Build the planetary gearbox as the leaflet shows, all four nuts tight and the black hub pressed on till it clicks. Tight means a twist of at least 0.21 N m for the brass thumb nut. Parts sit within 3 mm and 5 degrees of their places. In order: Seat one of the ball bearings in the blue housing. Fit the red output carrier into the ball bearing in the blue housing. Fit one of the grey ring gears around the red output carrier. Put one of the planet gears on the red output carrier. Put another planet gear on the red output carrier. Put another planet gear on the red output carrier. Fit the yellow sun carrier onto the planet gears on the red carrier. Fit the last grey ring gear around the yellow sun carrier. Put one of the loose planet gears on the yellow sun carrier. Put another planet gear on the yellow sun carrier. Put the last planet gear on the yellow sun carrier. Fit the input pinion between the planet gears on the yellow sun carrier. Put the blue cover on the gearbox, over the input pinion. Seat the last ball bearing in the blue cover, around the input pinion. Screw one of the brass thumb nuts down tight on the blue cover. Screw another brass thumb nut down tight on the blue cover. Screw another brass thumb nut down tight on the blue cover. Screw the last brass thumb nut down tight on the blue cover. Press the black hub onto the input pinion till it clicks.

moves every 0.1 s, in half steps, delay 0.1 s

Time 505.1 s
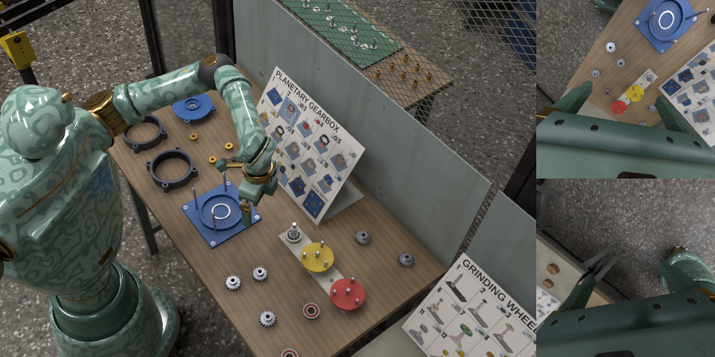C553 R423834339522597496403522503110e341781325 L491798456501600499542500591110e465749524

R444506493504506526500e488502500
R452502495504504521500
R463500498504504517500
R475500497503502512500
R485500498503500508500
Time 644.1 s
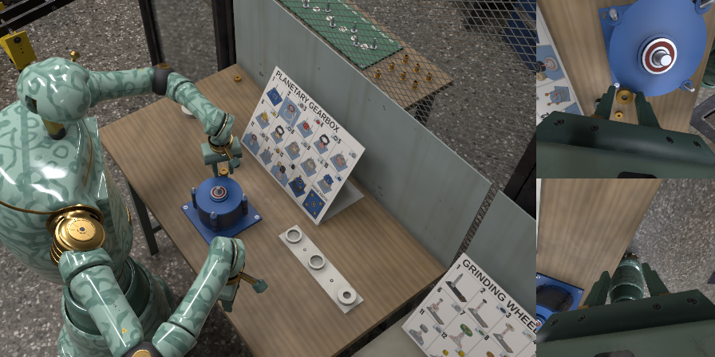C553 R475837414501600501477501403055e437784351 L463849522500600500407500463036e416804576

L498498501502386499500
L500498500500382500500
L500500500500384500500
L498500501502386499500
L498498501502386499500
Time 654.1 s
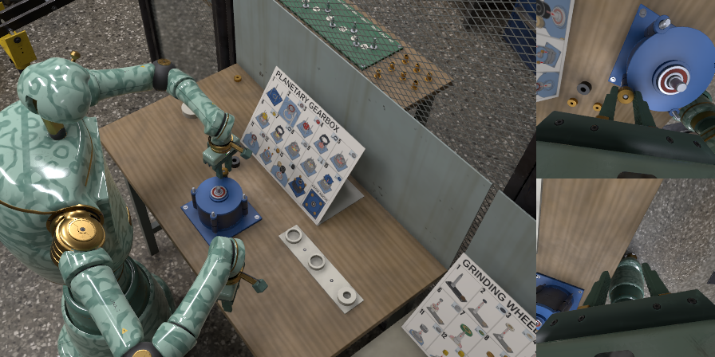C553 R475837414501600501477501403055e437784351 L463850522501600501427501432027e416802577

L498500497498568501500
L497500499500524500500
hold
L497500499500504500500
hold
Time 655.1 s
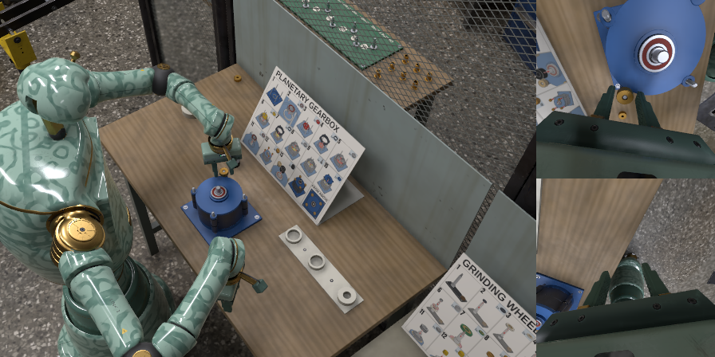C553 R475837414501600501477501403055e437784351 L463849522501600500402501479036e416805576

L499470503500498500500
L499468506500492500507
L500476514500478500500
L499488524500464500500
L500494531500456500500
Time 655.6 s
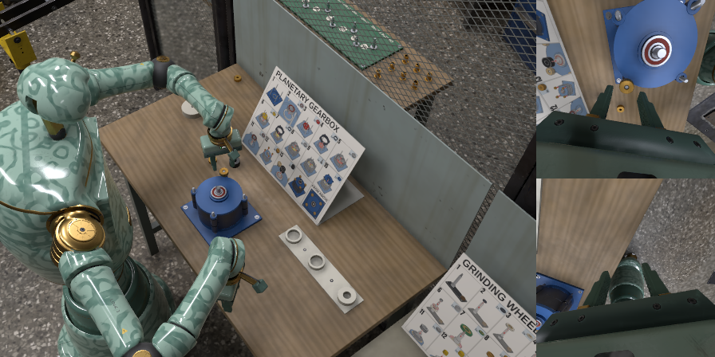C553 R475837414501600501477501403055e437784351 L463843524501600500405501468043e417800579

L500496533500452500500
L498500542500440500500e482492523
L498508549500426500500e477494527
L498518553500420500500e472496527
L499524555500420500500
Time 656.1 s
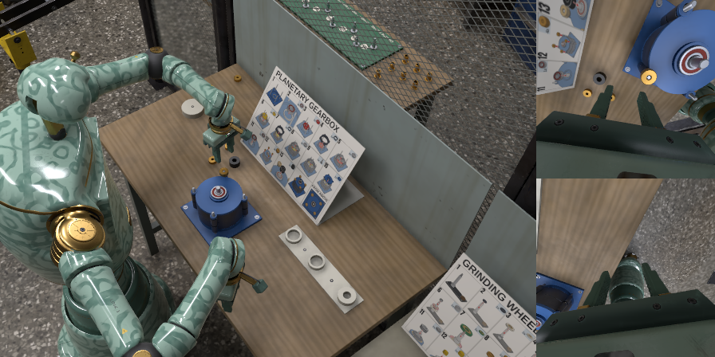C553 R475837414501600501477501403055e437784351 L463844536500600500439500420043e412797585

L499532555502420499500
L498536556502418499500
L498540556500418500500
L498540556500418500500
L499540555502418499500
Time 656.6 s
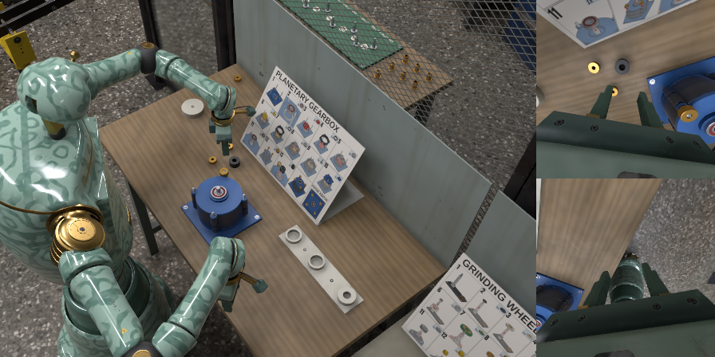C553 R475837414501600501477501403055e437784351 L463854551500600500514500401043e404797592

L499540555502420499500
L498536553500424500500
L498534549500428500500
L499528539502442499500
L498522530502454499500
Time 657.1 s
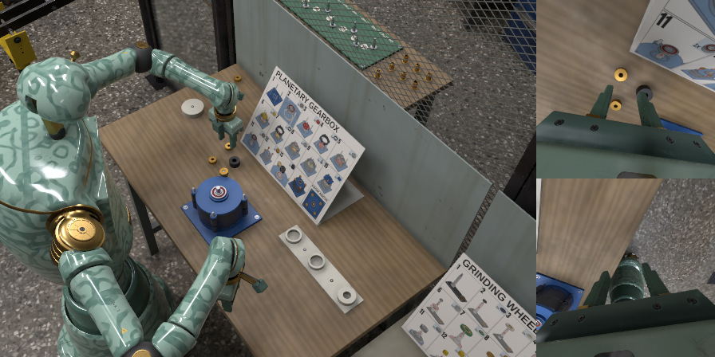C553 R475837414501600501477501403055e437783351 L463864566500600500577500436043e398800595

L498514520502470499500
L500508512500482500500
L499504506500492500500
hold
L500498500
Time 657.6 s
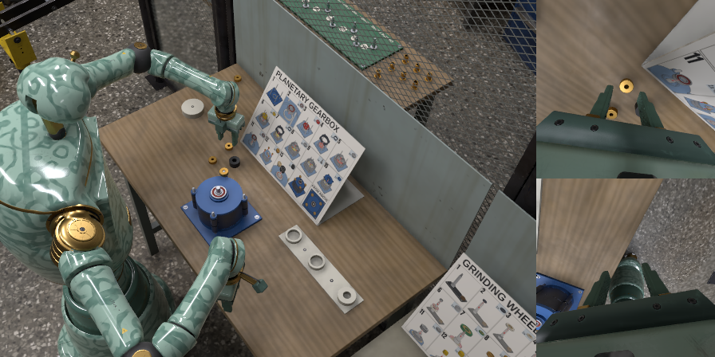C553 R475837414501600501477501403055e436783351 L463867570500600500588500453043e396801596

hold
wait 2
L500508500
L501518502
L501528502499500498500
L501534502
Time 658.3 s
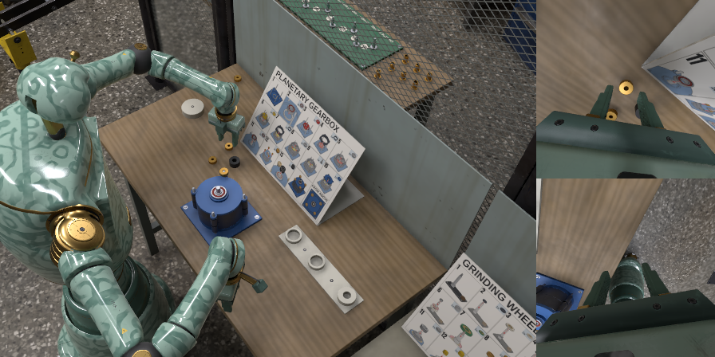C553 R475837414501600501477501403055e437784351 L463869570500600500588500453043e396802595

L500528500
L500516500
L500508500
hold
hold
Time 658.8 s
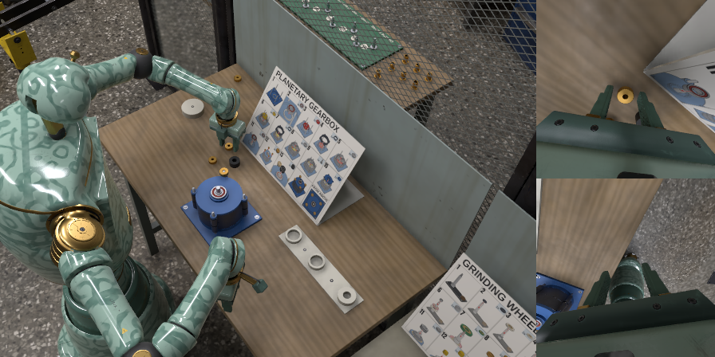C553 R475837414501600501477501403055e437784351 L464875570501600500588499453043e396805594

L500498500500500500470
hold
hold
hold
hold
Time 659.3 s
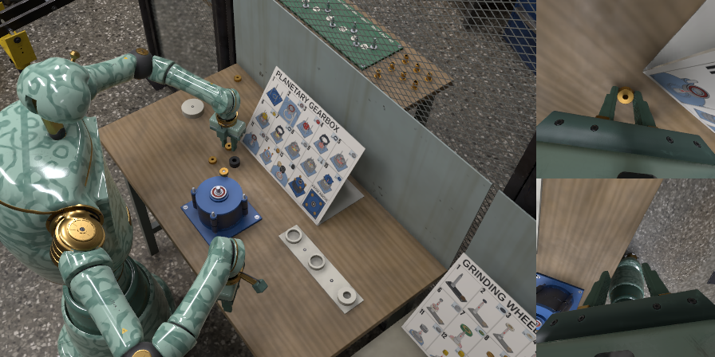C553 R475837414501600501477501403055e437784351 L464876570501600500588499453027e396805594

hold
L497488499
L498476497500498500500
L495470489500486500500
L492470479500472500500
L490472473500464500500
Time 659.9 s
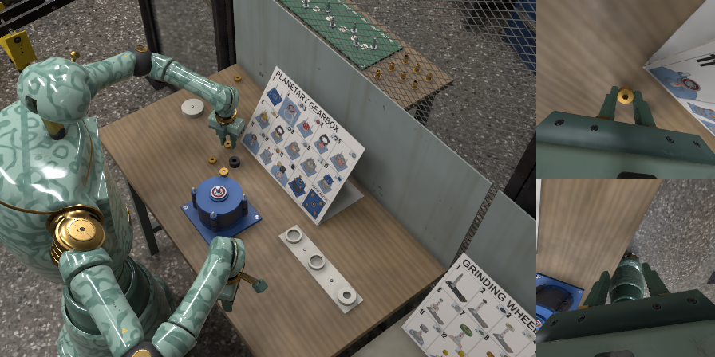C553 R475837414501600501477501403055e437783351 L463871568501600500592499460027e396803595

L488474467500458500500
L484472456500444500500
L481468444498430501500
L478466436498420501500
L477464434498416501500
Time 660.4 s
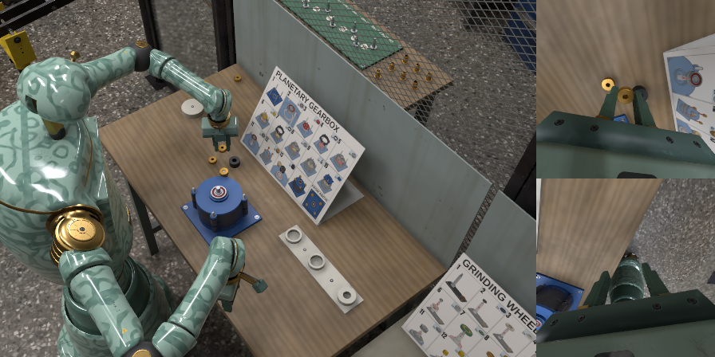C553 R475837414501600501477501403055e437784351 L459863556502600500599498513027e397799596

L478464431498414501500
L478464431499414503500
L476464432501414502500
L476464432500416500500
L478462431498414501500
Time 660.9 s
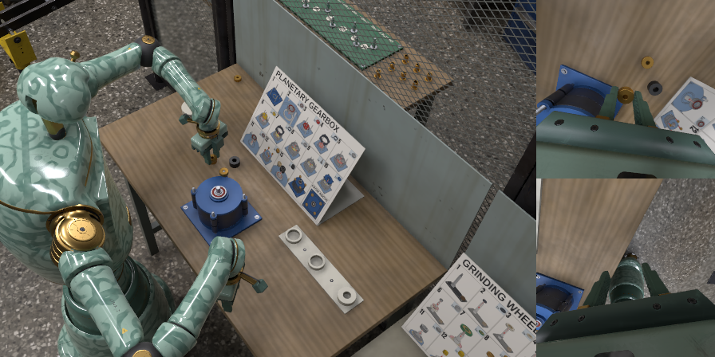C553 R475837414501600501477501403055e437784351 L452853538501600501558499581027e404792593

L478462431498412501500
L477466434498416501500
L478468436498418501500
L480472442500426500500
L483478451500438500500
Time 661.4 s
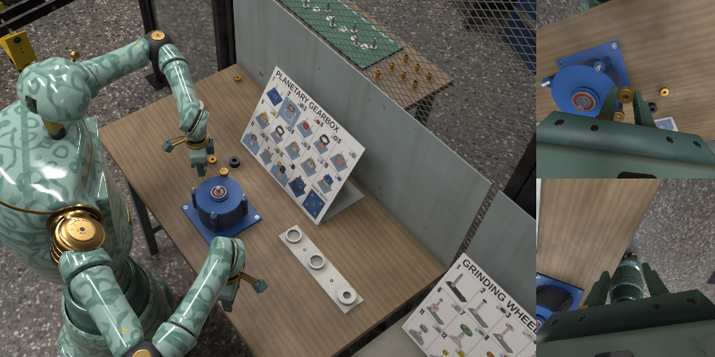C553 R475837414501600501477501403055e437784351 L446844519501600500481500598027e415781586

L487482461499450498500
L487488468497460499500
L488492470498460501500
L490494469500460500500
L491496475500470500500e513494483
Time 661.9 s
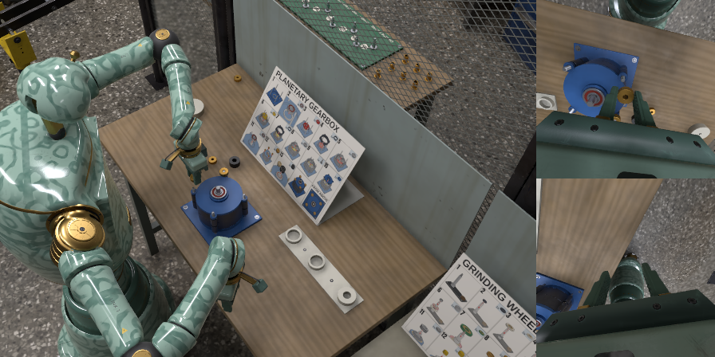C553 R475837414501600501477501403055e437784351 L442841509501600500440500580027e421773578

L493498485500482500500
L496500493500490500500
hold
L500498500
hold
hold
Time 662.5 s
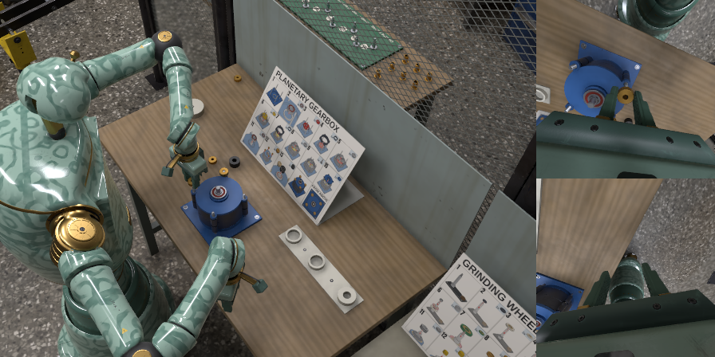C553 R475837414501600501477501403055e437783351 L441840506501600500430500572027e424772575

hold
L498508501
L498516501
L498522501
L498524501
L498520501
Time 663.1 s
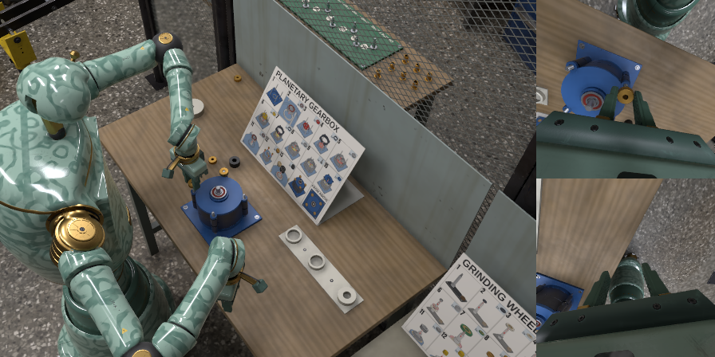C553 R475837414501600501477501403055e436783351 L441844506501600500431500572027e424774575

L500516500
L500516500
L500514500
L500508500
hold
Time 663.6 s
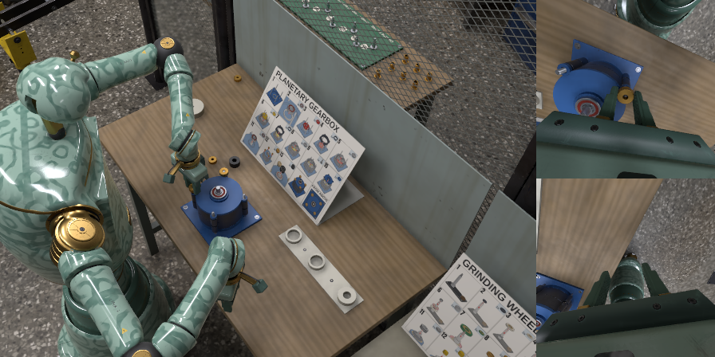C553 R474837414501600501477501403055e437783351 L441849506501600500431500572027e424778575

hold
L500502500500548500500
L500502500500596500500
L500502500500612500500e494532506
L500502500500614500500
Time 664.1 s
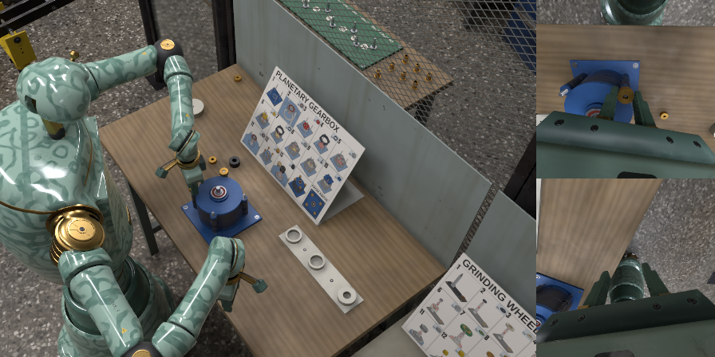C553 R474837414501600501477501403055e437783351 L441849507501600500470500595027e423780575

L500502500500614500500
L500502500500616500500e492532503
L500504500500614500500
L500504500500614500500
L502504499500614500500e494532499
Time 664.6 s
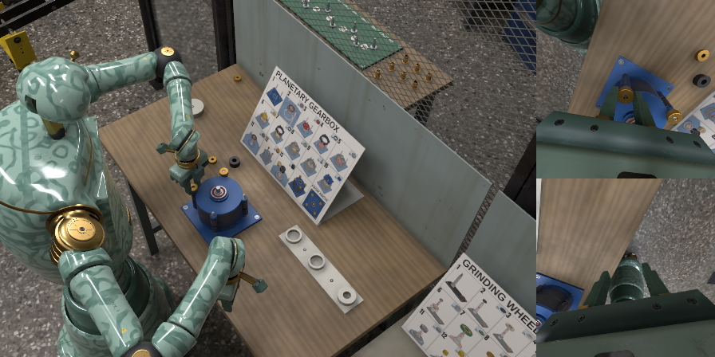C553 R474837414501600501477501403055e436783351 L441849507501600500571499570027e421788576

L502504499500614500500
L502504499500614500500
L501504497500614500500e492534495
L499504498500614500500
L499504498500614500500
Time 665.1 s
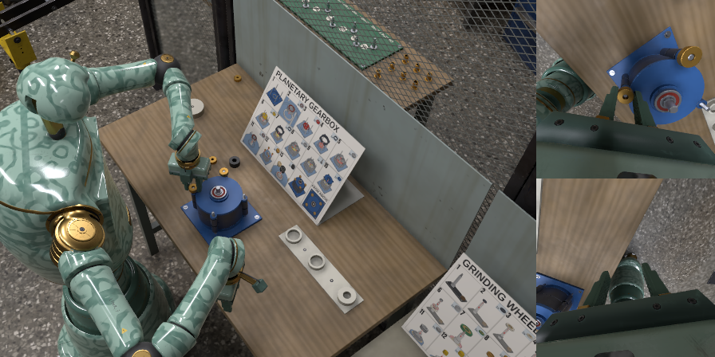C553 R474837414501600501477501403055e437784351 L441849507501600500596499471027e420795576

L499504498500614500500e493534493
L499504498500614500500
L499504498500614500500
L499504498500616500500e489536490
L499504498500614500500
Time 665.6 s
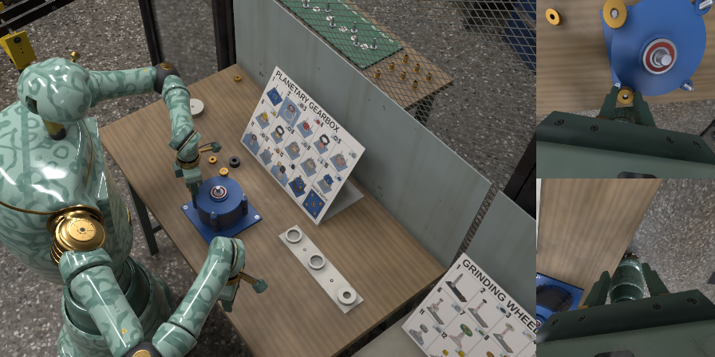C553 R475837414501600501477501403055e437784351 L442849507501600500518500402027e418803575

L499504498500614500500
L497504499500614500500e487536487
L497504499500614500500
L497504499500614500500
L497504499500616500500
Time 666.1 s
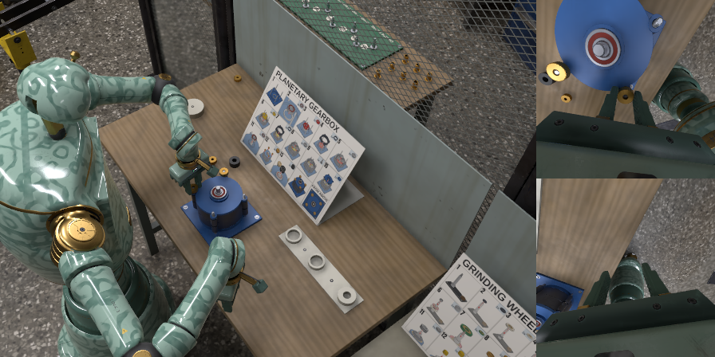C553 R475837414501600501477501403055e437784351 L442849506501600500421501438027e415811572

L497504499500614500500
L497504499500608500500
L497504499500566500500
hold
hold
